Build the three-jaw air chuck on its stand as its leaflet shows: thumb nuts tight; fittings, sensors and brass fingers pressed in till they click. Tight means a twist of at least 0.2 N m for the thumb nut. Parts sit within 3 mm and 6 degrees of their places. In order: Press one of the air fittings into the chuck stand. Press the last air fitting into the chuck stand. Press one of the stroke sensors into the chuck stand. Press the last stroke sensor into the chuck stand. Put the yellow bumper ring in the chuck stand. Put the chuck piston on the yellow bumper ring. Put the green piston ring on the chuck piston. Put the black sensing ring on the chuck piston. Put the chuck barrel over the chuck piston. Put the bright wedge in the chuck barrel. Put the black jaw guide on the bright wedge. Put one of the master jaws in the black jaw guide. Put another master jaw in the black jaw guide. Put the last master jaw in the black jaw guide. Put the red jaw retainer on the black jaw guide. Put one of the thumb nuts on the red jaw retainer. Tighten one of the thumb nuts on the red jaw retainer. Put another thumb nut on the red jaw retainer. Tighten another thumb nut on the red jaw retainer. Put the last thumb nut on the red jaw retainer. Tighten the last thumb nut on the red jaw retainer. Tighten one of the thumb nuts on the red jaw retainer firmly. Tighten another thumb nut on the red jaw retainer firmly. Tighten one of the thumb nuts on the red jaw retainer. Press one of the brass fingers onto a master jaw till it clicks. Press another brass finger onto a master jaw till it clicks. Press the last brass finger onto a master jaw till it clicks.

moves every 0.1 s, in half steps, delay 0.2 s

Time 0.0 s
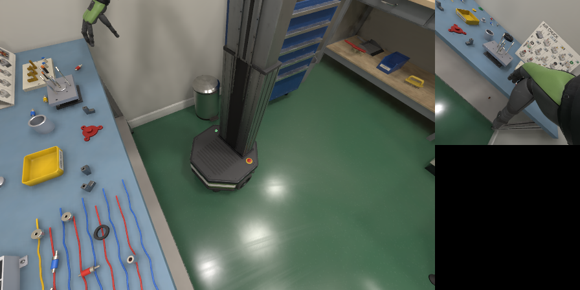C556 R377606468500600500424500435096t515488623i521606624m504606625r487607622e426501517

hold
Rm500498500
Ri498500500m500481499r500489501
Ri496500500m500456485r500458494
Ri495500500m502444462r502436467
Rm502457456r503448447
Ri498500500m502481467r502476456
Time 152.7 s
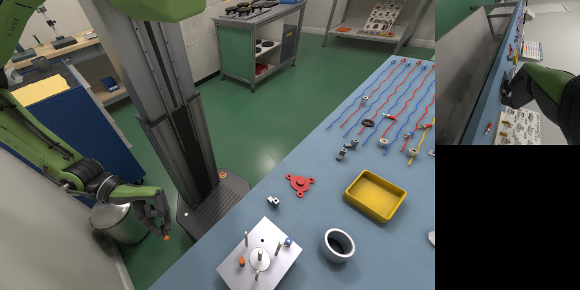C546 R453610289540560430589494546001t515535624i516556626m507545563r490544556e372527336

hold
hold
hold
hold
hold
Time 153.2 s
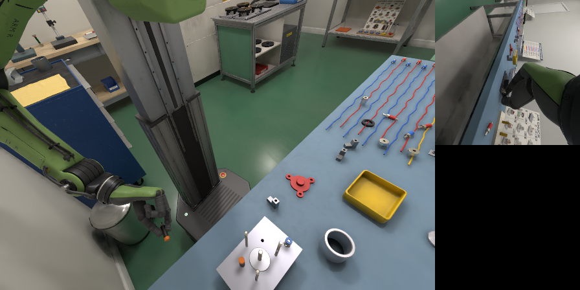C546 R453610289540559430589494546001t515535624i516556626m507545563r490544556e372527336

hold
R512502485497504501500
R526506469493510502500
R542508456489516500500
R549508448489518500500
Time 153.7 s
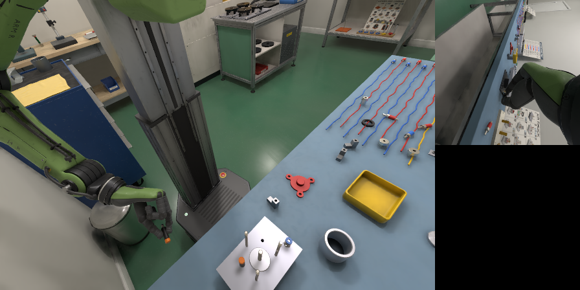C546 R454610287538559429590495544001t515535624i516556626m507545563r490544556e372528336

R552506447491518501500
R550504452493516502500
R545502459495514502500
R540500466496512500500
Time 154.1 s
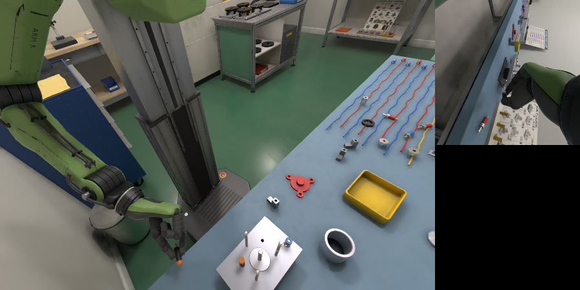C546 R465612275527553420595499531001t515535624i516556626m507545563r490544556e382541339

R535500475497510501500t502512497i502488496
R526498482497508501500
R514498490
hold
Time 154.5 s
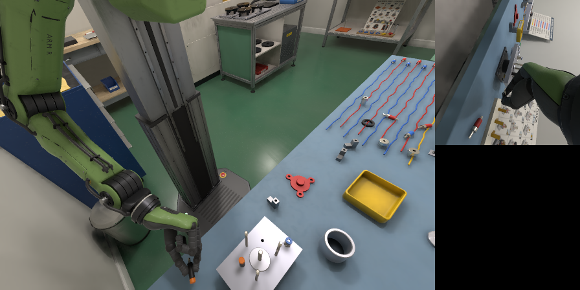C546 R472612269520551416597500524001t515535624i516556626m507545563r490544556e389548340

hold
hold
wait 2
R500504500
R500518500e500518500
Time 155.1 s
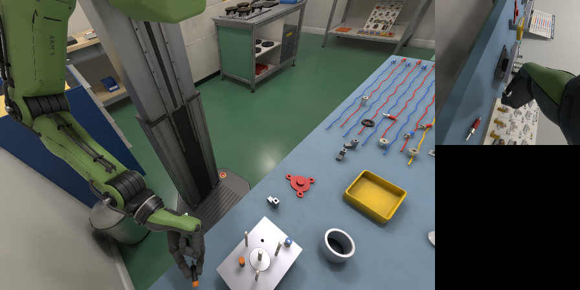C546 R473612268520551416597500524001t515535625i516556626m507545563r490544556e390548340

R502534501e500536500
R502546501e502548501
R503548499e502548501
R500542500e499544497
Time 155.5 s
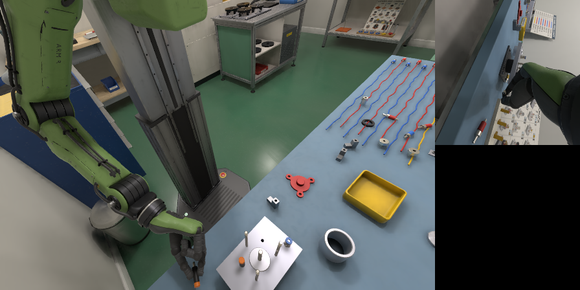C546 R473618268520551416597500523001t515535625i516556626m507545563r490544556e390555340

R500526500e497528497
R500510500e499512497
hold
hold
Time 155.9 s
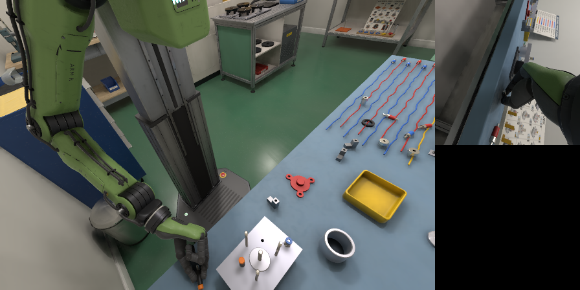C546 R473624268520551416597500524001t515535625i516556626m507545563r490544556e390561340

hold
hold
R500502500
R500504500
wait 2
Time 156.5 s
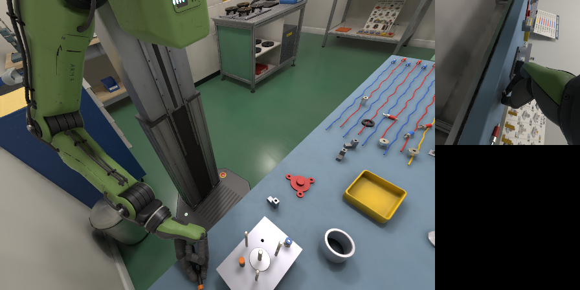C546 R473624268520551416597500523001t515535625i516556626m507545563r490544556e390561340

hold
Rt501505498i501494498
Rt500499500i500501500
Rt500498500i500502500
Rt500497500i500503500
Rt500496500i499504500
Rt500492500i499510500m500499503r500499503
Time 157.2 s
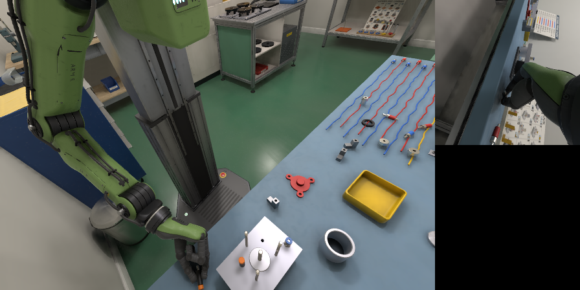C546 R473624268520551416597500523003t515533625i516558626m507545563r490544556e390561340

Rt500494500i499512499m500499504r500497506
Rt500497500i499511499m500499508r500497506
Ri500503499r500498507
Ri500498500
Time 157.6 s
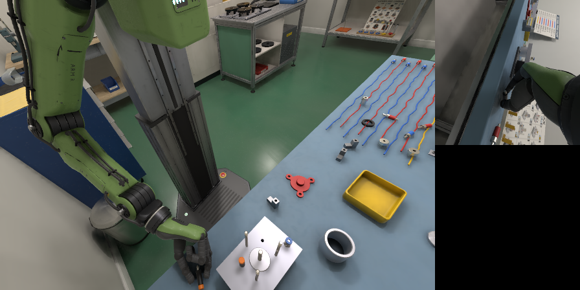C546 R473625268520551416597500523015t514526625i515568625m507544566r490541560e390561340

Rm499500502
Rm499500502r500500502
hold
Ri500499500m500500502
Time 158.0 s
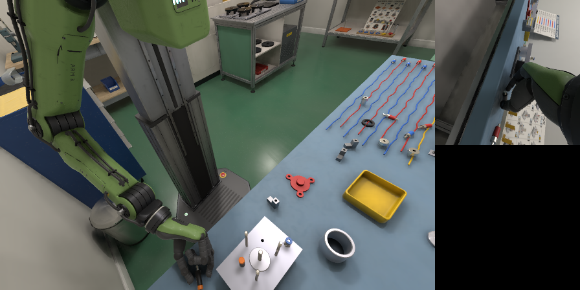C546 R473625268520551416597500523015t514526625i515568625m506544571r490540565e390561340

Rm500500502
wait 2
R498476499500494500500
R494452498503488499500
R486450493509486493500
R477464487518486487500
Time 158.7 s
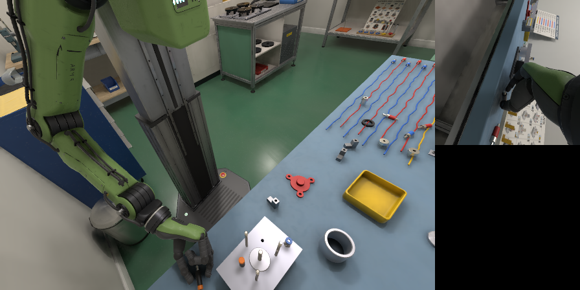C546 R473623268521551416597500525014t514526625i515567625m506543574r490540566e389560339

R472476483525488484500
R470486482530490483500
R470490484533492487500
R470488484534492489500
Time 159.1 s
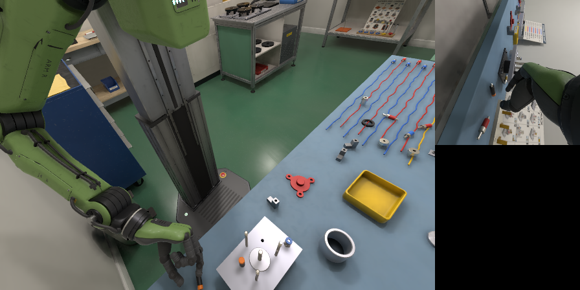C546 R469615266533558425594489533014t514526625i515567625m506543574r490540566e380547325

R471484487533492491500
R473484488533494491500
R474482488534494494500
R476478489536494496500
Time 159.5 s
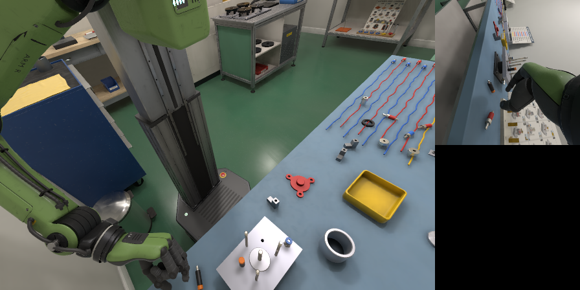C546 R463612264543571444590473534014t514526625i515567625m506543574r490540566e377536312

R478476492535492498500
R478474492536492501500
R479472492535494503500
R481472493535494503500
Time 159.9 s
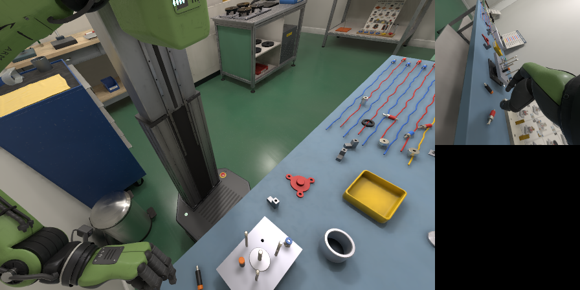C546 R457608262548582469587461529014t514526625i515567625m506543574r490540566e378523300

R481470493535494504500
R483468494536494507500
R485466494535494509500
R486466493534494511500
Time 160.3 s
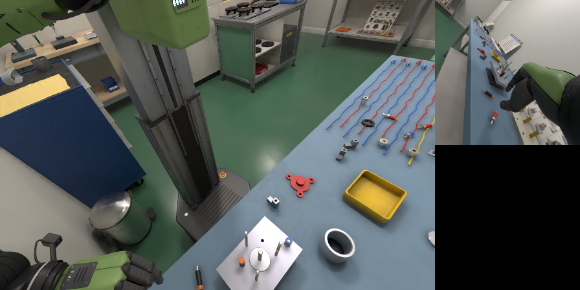C546 R453603261546588490587457523014t514526625i515567625m506543574r490540566e381516294

R488462493534494513500
R489462494534494513500
R491462495533496515500
R491460495532496516500
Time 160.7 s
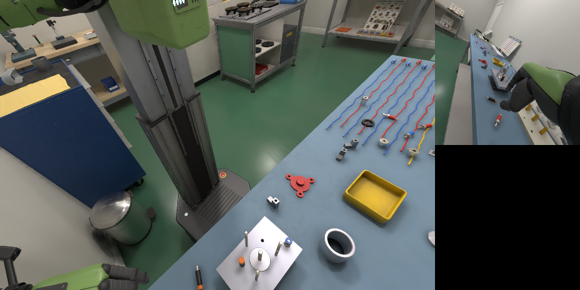C546 R450595261539591515590459516014t514526625i515567625m506543574r490540566e386508286

R493460495532496516500
R495458496532496518500
R498458495531496520500
R498458493528496521500
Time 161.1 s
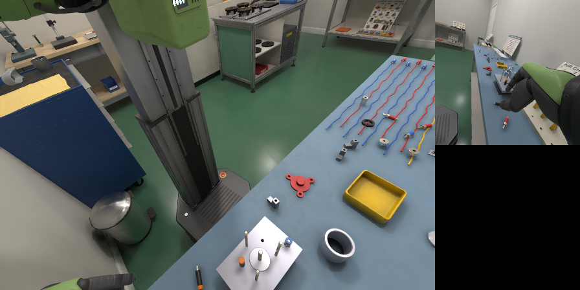C546 R448587260528588538594466510014t514526625i515567625m506543574r490540566e392500279

R500458496528496521500
R501458496528496521500
R504460495526498522500
R504464495522498521500
